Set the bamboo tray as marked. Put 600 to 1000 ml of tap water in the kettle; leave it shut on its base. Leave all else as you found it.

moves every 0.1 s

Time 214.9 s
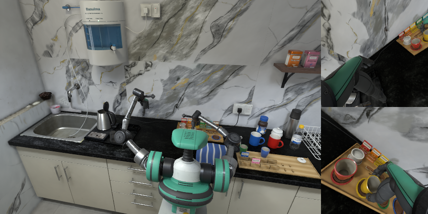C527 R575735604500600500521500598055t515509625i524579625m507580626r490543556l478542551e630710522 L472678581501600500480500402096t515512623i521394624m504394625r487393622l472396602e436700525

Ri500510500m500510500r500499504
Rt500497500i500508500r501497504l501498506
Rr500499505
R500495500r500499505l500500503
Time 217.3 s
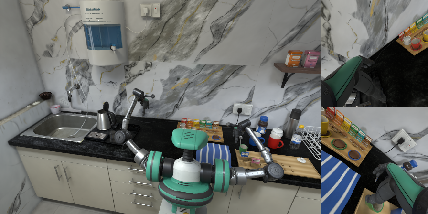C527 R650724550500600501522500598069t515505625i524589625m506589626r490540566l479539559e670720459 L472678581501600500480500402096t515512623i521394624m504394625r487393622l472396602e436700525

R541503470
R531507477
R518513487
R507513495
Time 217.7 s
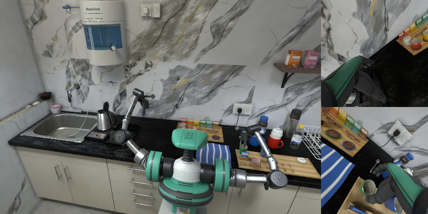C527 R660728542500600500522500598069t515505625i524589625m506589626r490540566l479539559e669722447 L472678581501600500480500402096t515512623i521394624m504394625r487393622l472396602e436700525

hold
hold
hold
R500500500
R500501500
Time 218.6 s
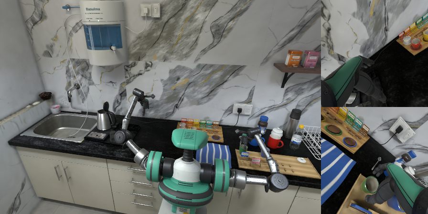C527 R661733540500600500522500598069t515505625i524589625m506589626r490540566l479539559e668723442 L472678581501600500480500402096t515512623i521394624m504394625r487393622l472396602e436700525

R500515500
R500514500
hold
R500503499
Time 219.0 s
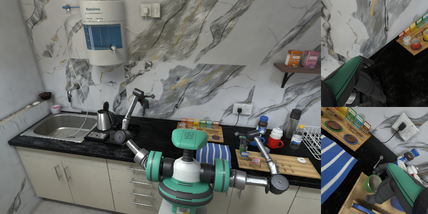C527 R661738540500600500522500598069t515505625i524589625m506589626r490540566l479539559e668724440 L472678581501600500480500402096t515512623i521394624m504394625r487393622l472396602e436700525

hold
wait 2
Rt500502500i500497500m500497500
Rt500504500i500495500m500495500
Rm500495500
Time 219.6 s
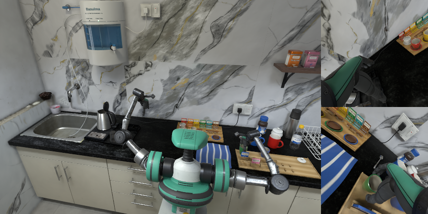C527 R661738540500600500522500598062t515507625i524585625m506585626r490540566l479539559e668724440 L472678581501600500480500402096t515512623i521394624m504394625r487393622l472396602e436700525

Rt500504500i500495500m500495500
Rt500504500i500495500m500494500
Rt500504500i500495500m500494500
Rt500504500i500495500m500494500
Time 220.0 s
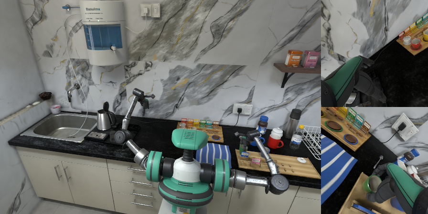C527 R661738540500600500522500598052t515512625i524579625m506579626r490540566l479539559e668724440 L472678581501600500480500402096t515512623i521394624m504394625r487393622l472396602e436700525

Rt500504500i500495500m500494499
Rt500504500i500495500m500499499
Rt500499500i500495500
Rt500503500i500499500m500497500
Rt501508499i499498499m500495499r500500498l500500499
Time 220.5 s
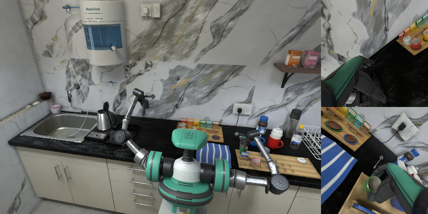C527 R661738540500600500522500598049t515512625i524575626m506577625r490540566l479539559e668724440 L472678581501600500480500402096t515512623i521394624m504394625r487393622l472396602e436700525

Rt501513499i499496499m500494499r500500497l500500497
Rr500500497
R500498500t500513498i500494499m500493498r500500497l501500497
R500490500r500500497
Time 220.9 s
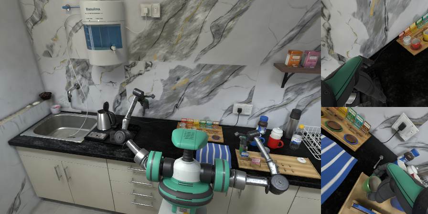C527 R661738540500600500522500598046t515514625i524575625m506576625r490540563l479539556e668724440 L472678581501600500480500402096t515512623i521394624m504394625r487393622l472396602e436700525

R498481502r500500497l501501498
R491476508r500500497l500500498
R482477516
R471485527t500512499r500501497l500500498
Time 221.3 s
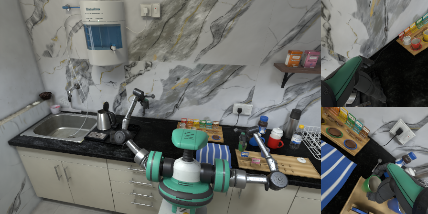C527 R657730543500600500522500598046t515514624i524575625m506576625r490540559l479540554e669723447 L472678581501600500480501402096t515512623i521394624m504394625r487393622l472396602e436700525

R462493535
R458499539e501490549
R457499539r499501499l500501499e498489547
R457498539
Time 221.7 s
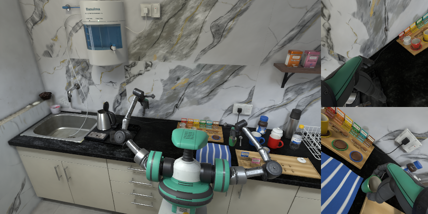C527 R642728558500600500522500598046t515514624i524574625m506576625r490541557l479540552e670719466 L472678581501600500480500402096t515512623i521394624m504394625r487393622l472396602e436700525

R457499538
R458498539r500502499l500501499
R458498538501499500500
R458499538e479491546
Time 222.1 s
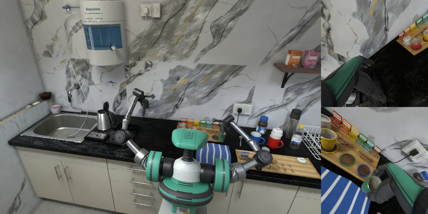C527 R625728574500600500521500598046t515514624i524574625m506576625r490543556l478542551e664715486 L472678581500600500480500402096t515512623i521394624m504394625r487393622l472396602e436700525

R457499538e476489543
R458499539e472488542
R458498538
R462500535
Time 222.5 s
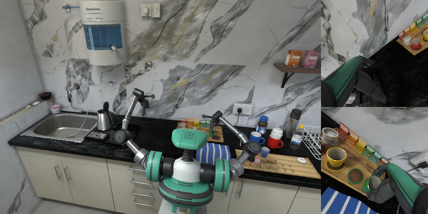C527 R608727589500600500521500598046t515514624i524574625m506576625r490543556l478542551e654711503 L472678581501600500480500402096t515512623i521394624m504394625r487393622l472396602e436700525

R467504530
R479509520
R490512509
R498509502
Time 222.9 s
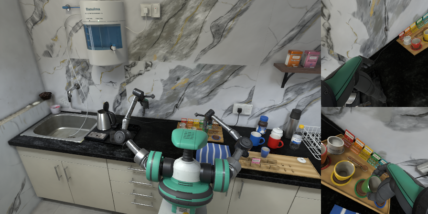C527 R599731598500600500521500598046t515514624i524574625m506576625r490543556l478542551e646711512 L472678581501600500480500402096t515512623i521394624m504394625r487393622l472396602e436700525

R500504499500500500500
hold
hold
hold
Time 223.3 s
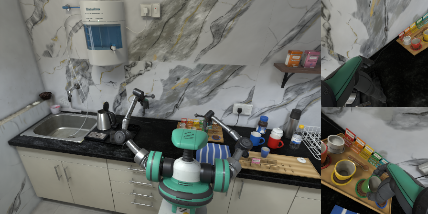C527 R599732598500600500521500598046t515514624i524574625m506576625r490543556l478542551e646712512 L472678581501600500480500402096t515512623i521394624m504394625r487393622l472396602e436700525

R501503500
R501507501499500500500
R501509501
R500507501
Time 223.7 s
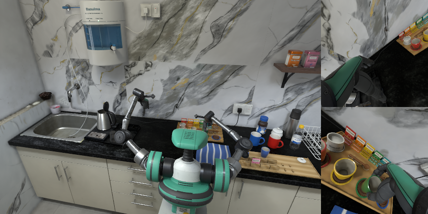C527 R599735599500600499521501598046t515514624i524574625m506576625r490543556l478542551e646713512 L472678581501600500480500402096t515512623i521394624m504394625r487393622l472396602e436700525

R500504500
hold
R500500499
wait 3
Rt500509499i499496500m500494499
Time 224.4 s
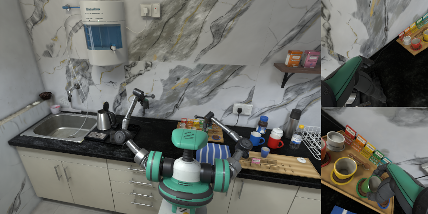C527 R599736599500600499521501598046t515514624i524574625m506576625r490543556l478542551e646713512 L472678581501600500480500402096t515512623i521394624m504394625r487393622l472396602e436700525

Rt500503500i500499500m500498500
Rt500499500i500501500m500501500
Rt500499500i500501500m500501500
Rt500498500i500502500m500502500
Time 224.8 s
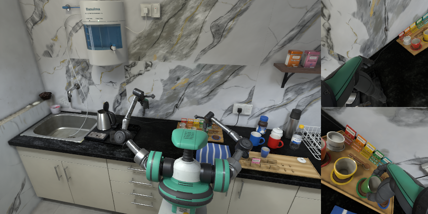C527 R599736599500600499521501598049t515512624i524576625m506577626r490543556l478542551e646713512 L472678581501600500480500402096t515512623i521394624m504394625r487393622l472396602e436700525

Rt500498500i500503500m500502500
Rt500495500i500507500m500506500r500499501l500499501
Rt500492500i500511500m500510500r500499502
Rt500495500m500509500r500498506l501498505
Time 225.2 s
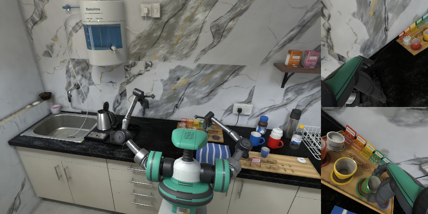C527 R599735599500600499521501598061t515507625i524583625m506584626r490542557l478541552e646713512 L472678581501600500480500402096t515512623i521394624m504394625r487393622l472396602e436700525

Rr500499504l501499504
R500498500l501498504
R500490500r500498503l501499503
R501479499r500498503
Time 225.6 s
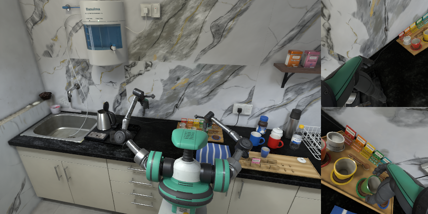C527 R599734599500600499521501598069t515505624i524588625m506589626r490540562l479539557e646713512 L472678581501600500480500402096t515512623i521394624m504394625r487393622l472396602e436700525

R505469496r500499503l500500502e497485499
R512466491e502485494
R527476482r500501501l500500501e516493482
R540489474r500501501e527501472
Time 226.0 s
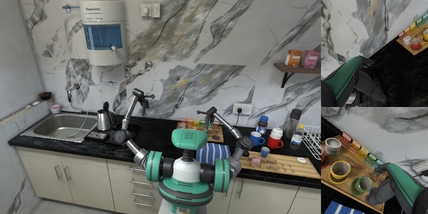C527 R604723595500600499521501598069t515505625i524588625m506589626r490540565l479539559e647708509 L472678581501600500480500402096t515512623i521394624m504394625r487393622l472396602e436700526

R549498468r500501501
R550500467
R550501467
R549501468
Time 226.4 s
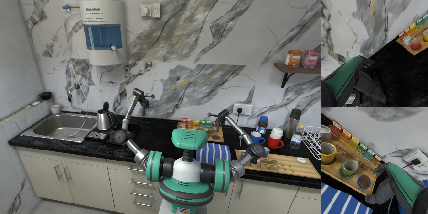C527 R623723583500600499521501598069t515505625i524588625m506589626r490540566l479539559e660712494 L472678581501600500480500402096t515512623i521394624m504394625r487393622l472396602e436700526

R549500468
R549500468e518508458
R550500468500500500500e515507457
R549500467
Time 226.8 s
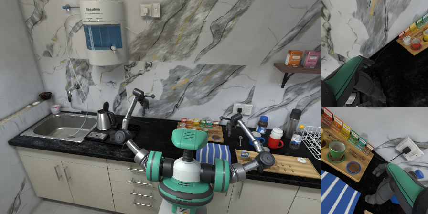C527 R643723570500600500521500598069t515505625i524588625m506589626r490540566l479539559e667716477 L472678581501600500480500402096t515512623i521394624m504394625r487393622l472396602e436700525

R549501467
R549501468
R549501468
R549500468
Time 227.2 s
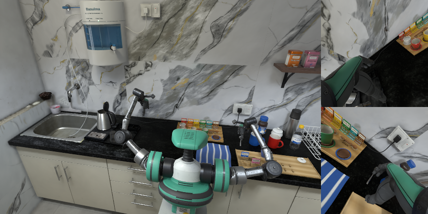C527 R662724557500600500521500598069t515505625i524588625m506589626r490540566l479539559e670720462 L472678581501600500480500402096t515512623i521394624m504394625r487393622l472396602e436700525

R550501468
R550500468500501500500
R549501467
R548501468
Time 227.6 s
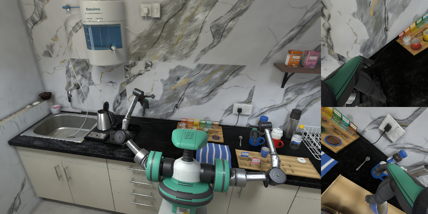C527 R682724544500600500521500598069t515505625i524588625m506589626r490540566l479539559e670722450 L472678581501600500480500402096t515512623i521394624m504394625r487393622l472396602e436700525

R545503470
R539505474
R526510483
R513513492
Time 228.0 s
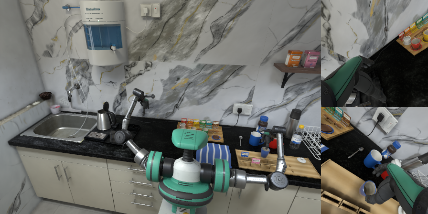C527 R698726534499600500521500598069t515505625i524588625m506589626r490540566l479539559e669723444 L472678581501600500480500402096t515512623i521394624m504394625r487393622l472396602e436700525

R503510498
R500504499
hold
hold
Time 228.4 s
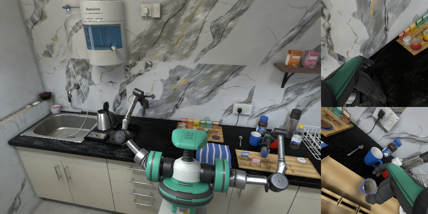C527 R699729533500600500521500598069t515505625i524588625m506589626r490540566l479539559e668723442 L472678581501600500480500402096t515512623i521394624m504394625r487393622l472396602e436700525

hold
R501504499
R501510497501499500500
R501515497
R500516498e499504492
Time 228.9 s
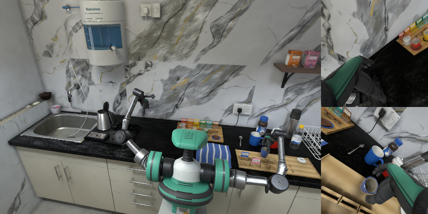C527 R699732532500600501521499598069t515505625i524588625m506589626r490540566l479539559e668724440 L472678581501600500480500402096t515512623i521394624m504394625r487393622l472396602e436700526

R500515500e499505495
R500512500
R500508500
hold
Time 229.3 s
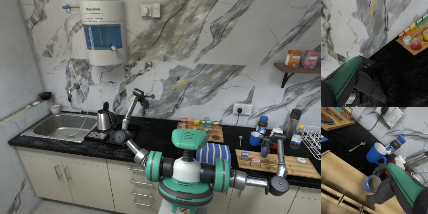C527 R699737532500600500521500598069t515505625i524588625m506589626r490540566l479539559e667725438 L472678581501600500480500402096t515512623i521394624m504394625r487393622l472396602e436700525

hold
hold
Rt500505500i499495500m500495500
hold
Ri500495500m500495500
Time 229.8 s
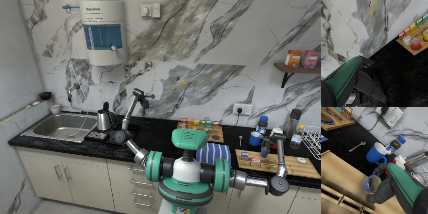C527 R699738533500600501521500598061t515508625i524584625m506585626r490540566l479539559e667725438 L472678581501600500480500402096t515512623i521394624m504394625r487393622l472396602e436700525

Rt500504500i500495500m500495500
Rt500504500i500495500m500495500
Rt500504500i500495500m500495500
Rt500504500i500495500m500494500
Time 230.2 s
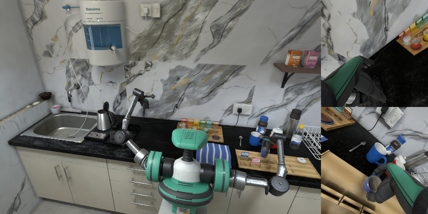C527 R699738533500600501521500598051t515512625i524579625m506579626r490540566l479539559e667725438 L472678581501600500480500402096t515512623i521394624m504394625r487393622l472396602e436700525

Rt500504500i500495500m500494500
Rt500501500i500499500m500499500
Rt500505500i500499500m500498499
Rt500510499i500497500m500496499r500500497l500501498
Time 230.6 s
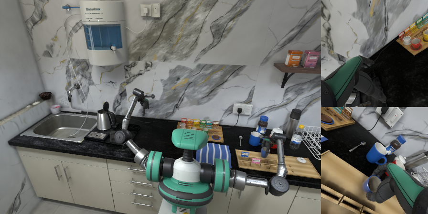C527 R699738533500600501521500598048t515513625i524577626m506577626r490540566l479539559e667725438 L472678581501600500480500402096t515512623i521394624m504394625r487393622l472396602e436700525

Rt500513498i499495499m500495498l501500497
R500495500r500500497l501501497
R500486500t500512498i499493499m500492498r500500497l501501498
R494478504r500500497l500500498
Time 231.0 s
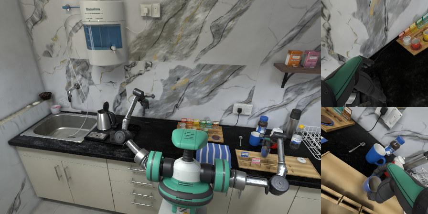C527 R699734533500600501521500598046t515515624i524576625m506577625r490540561l479540555e668725439 L472678581501600500480500402096t515512623i521394624m504394625r487393622l472396602e436700525

R485475511r500500497l500500498
R474480521r500500497l500500498
R464489529
R457496534t501513499r500501498l500501498
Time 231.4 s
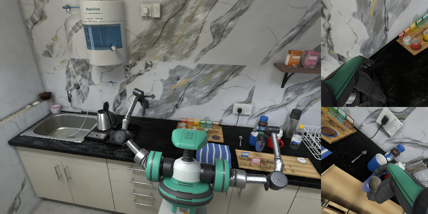C527 R688728541500600500521500598046t515514624i524575625m506576625r491540558l479540553e669723446 L472678581500600500480500402096t515512623i521394624m504394625r487393622l472396602e436700525

R454498536
R454498536
R454499536r499501499l500501499
R454499536500500500500
